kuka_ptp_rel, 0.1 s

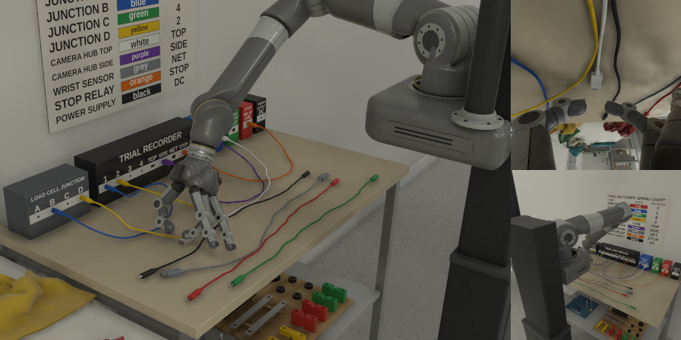R joints 19 80 51 106 -79 25 -115, 497 336 30, -5 50 -87, -100 2 6, 28, tips 0 -27 157, 30 125 157, 0 24 160, -30 123 159. Torso joints 944. Base. Camera -388 1323 761, 52 -76 -40, -82 -58 3

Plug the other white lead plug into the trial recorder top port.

PTP_REL {A1 -0.79, A2 0.69, A3 -0.46, A4 -0.86, A5 -0.23, A6 -0.41, A7 0.35}
GRIP(28.2)
